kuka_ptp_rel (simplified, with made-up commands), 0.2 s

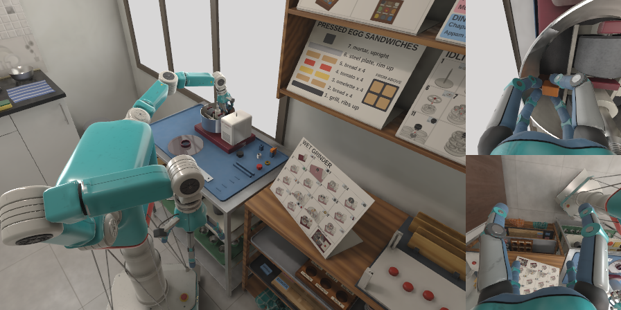R joints 9 147 9 107 -31 87 109, 314 -367 395, 0 0 -100, 0 100 0, 126, tips 0 -73 123, 72 0 123, 0 72 123, -72 0 123. L joints 62 91 -75 58 -76 65 -118, 453 728 130, 21 14 -97, -13 -98 -17, 22, tips 0 23 122, 12 0 122, 0 -12 122, -24 0 122. Torso joints 418. Base. Camera 384 -833 1035, 5 78 -63, 100 -7 0

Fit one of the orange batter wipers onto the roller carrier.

R: PTP_REL {A1 0.04, A2 -0.06, A3 -0.06, A4 0.01, A5 -0.04, A6 0.01, A7 -0.02}
L: PTP_REL {A1 1.09, A2 0.43, A3 0.33, A4 0.11, A5 -0.46, A6 1.38, A7 0.11}
L: GRIP(31.8)
L: SET_thumb({thumb_x 0.0, thumb_y -0.8, thumb_z 1.0})
L: SET_index({index_x 9.7, index_y 0.0, index_z 0.9})
L: SET_middle({middle_x 0.0, middle_y -9.1, middle_z 0.2})
L: SET_ring({ring_x 3.3, ring_y 0.0, ring_z 1.1})
